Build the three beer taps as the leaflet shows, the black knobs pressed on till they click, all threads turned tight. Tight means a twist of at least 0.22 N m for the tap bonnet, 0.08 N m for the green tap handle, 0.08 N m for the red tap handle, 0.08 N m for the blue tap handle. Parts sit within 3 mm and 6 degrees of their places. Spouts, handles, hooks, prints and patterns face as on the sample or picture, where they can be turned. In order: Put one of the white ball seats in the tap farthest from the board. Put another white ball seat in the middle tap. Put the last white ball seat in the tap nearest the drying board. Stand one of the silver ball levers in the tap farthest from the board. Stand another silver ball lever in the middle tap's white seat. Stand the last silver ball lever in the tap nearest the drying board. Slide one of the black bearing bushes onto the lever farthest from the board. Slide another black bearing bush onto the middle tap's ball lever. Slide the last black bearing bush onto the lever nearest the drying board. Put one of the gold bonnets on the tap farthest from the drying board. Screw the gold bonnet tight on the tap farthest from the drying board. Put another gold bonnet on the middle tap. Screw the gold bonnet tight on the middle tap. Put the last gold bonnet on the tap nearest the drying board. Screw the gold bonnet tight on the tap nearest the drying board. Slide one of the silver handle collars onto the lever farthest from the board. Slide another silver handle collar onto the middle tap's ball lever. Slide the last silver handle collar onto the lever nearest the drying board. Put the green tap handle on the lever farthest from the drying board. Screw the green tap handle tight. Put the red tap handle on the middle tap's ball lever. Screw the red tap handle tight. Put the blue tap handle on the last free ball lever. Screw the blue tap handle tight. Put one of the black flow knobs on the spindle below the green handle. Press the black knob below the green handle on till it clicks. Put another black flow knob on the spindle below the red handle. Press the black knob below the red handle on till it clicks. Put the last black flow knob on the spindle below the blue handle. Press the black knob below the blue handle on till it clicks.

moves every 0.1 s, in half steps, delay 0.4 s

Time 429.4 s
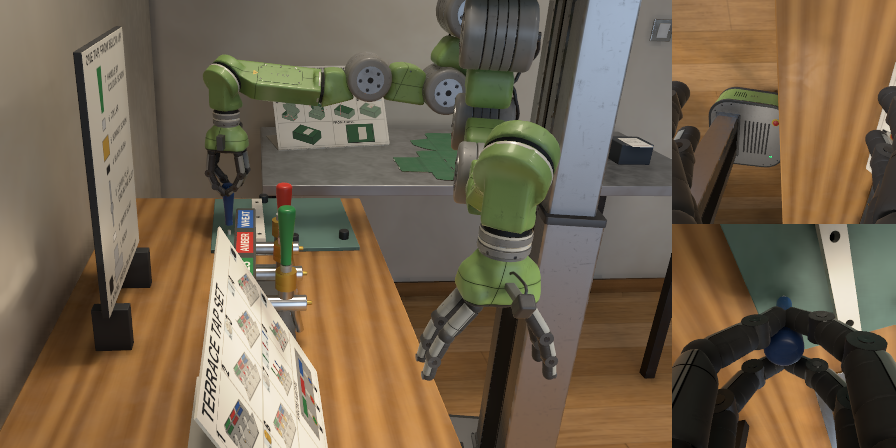C523 R445629603500600500599500484000t519496646i518506646m482506646r482494647e522564609 L552615416500600500400500493126t518574647i518426647m482426647r482574647e563578488

R503482500e503504500 L502484503e498484501
R502474503e501498502 L503474500e500476500
R502476503e501488502 L503474500e499478498
R501484502e500484500 L501482502e500484500
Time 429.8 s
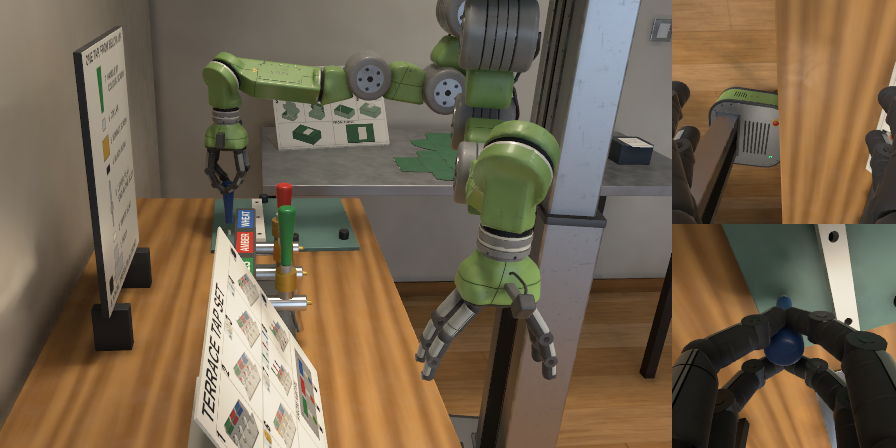C523 R445628603500600500599500484000t519496646i518506646m482506646r482494647e522564609 L552614417500600500400500493126t518574647i518426647m482426647r482574647e563578488

Re499488498 Le498492501
Re500492500 Le500498503
hold
L504498502
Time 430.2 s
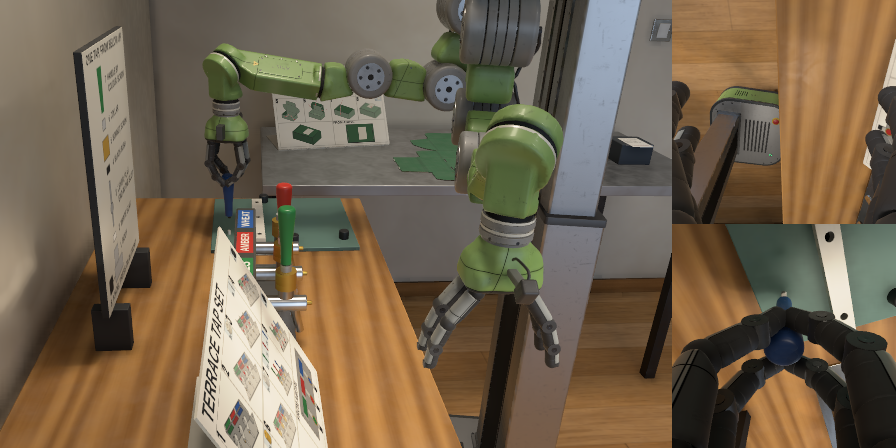C523 R445624603500600500599500484000t519496646i518506646m482506646r482494647e522562609 L552610416500600500400500493126t518574647i518426647m482426647r482574647e563573488

R504498502
R504492502498498501500
R506482501
R517470492498496501500e512500499
